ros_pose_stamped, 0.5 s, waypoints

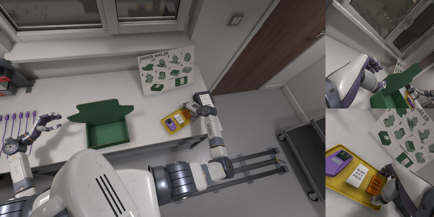R 470 -504 782, 0 0 -100, 92 38 0, 80, tips 15 -1 124, 21 94 126, 4 94 125, -12 95 121, -27 93 108. L 491 272 925, 5 -99 -9, -99 -4 -11, 36, tips 15 -21 124, 21 -72 125, 4 -72 125, -12 -73 122, -28 -75 109. Base. Camera 81 -109 1793, 40 -20 -89, -22 -97 12
right_pose: {position: {x: 0.4700, y: -0.5038, z: 0.7821}, orientation: {x: -0.555, y: -0.832, z: -0.002, w: 0.001}}
right_gripper: {position: 0.0795}
right_thumb: {thumb_x: 0.0149, thumb_y: -0.0006, thumb_z: 0.1241}
right_index: {index_x: 0.0212, index_y: 0.0940, index_z: 0.1255}
right_middle: {middle_x: 0.0043, middle_y: 0.0939, middle_z: 0.1252}
right_ring: {ring_x: -0.0124, ring_y: 0.0947, ring_z: 0.1214}
right_little: {little_x: -0.0275, little_y: 0.0932, little_z: 0.1075}
left_pose: {position: {x: 0.4911, y: 0.2716, z: 0.9254}, orientation: {x: 0.506, y: -0.538, z: 0.514, w: 0.437}}
left_gripper: {position: 0.0363}
left_thumb: {thumb_x: 0.0151, thumb_y: -0.0211, thumb_z: 0.1242}
left_index: {index_x: 0.0207, index_y: -0.0724, index_z: 0.1252}
left_middle: {middle_x: 0.0041, middle_y: -0.0724, middle_z: 0.1251}
left_ring: {ring_x: -0.0124, ring_y: -0.0729, ring_z: 0.1218}
left_little: {little_x: -0.0276, little_y: -0.0749, little_z: 0.1094}
base: {forward: 0.0000, left: 0.0000, turn_left: 0.000}

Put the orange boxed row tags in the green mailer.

right_pose: {position: {x: 0.4696, y: -0.5034, z: 0.7595}, orientation: {x: -0.555, y: -0.832, z: 0.002, w: 0.001}}
right_gripper: {position: 0.0794}
right_thumb: {thumb_x: 0.0150, thumb_y: -0.0005, thumb_z: 0.1241}
right_index: {index_x: 0.0210, index_y: 0.0944, index_z: 0.1247}
right_middle: {middle_x: 0.0043, middle_y: 0.0942, middle_z: 0.1246}
right_ring: {ring_x: -0.0124, ring_y: 0.0952, ring_z: 0.1214}
right_little: {little_x: -0.0275, little_y: 0.0956, little_z: 0.1065}
left_pose: {position: {x: 0.4905, y: 0.2713, z: 0.9252}, orientation: {x: 0.507, y: -0.537, z: 0.514, w: 0.436}}
left_gripper: {position: 0.0365}
left_thumb: {thumb_x: 0.0152, thumb_y: -0.0209, thumb_z: 0.1243}
left_index: {index_x: 0.0207, index_y: -0.0725, index_z: 0.1252}
left_middle: {middle_x: 0.0041, middle_y: -0.0728, middle_z: 0.1251}
left_ring: {ring_x: -0.0124, ring_y: -0.0727, ring_z: 0.1218}
left_little: {little_x: -0.0275, little_y: -0.0747, little_z: 0.1094}
base: {forward: 0.0001, left: 0.0002, turn_left: 0.000}
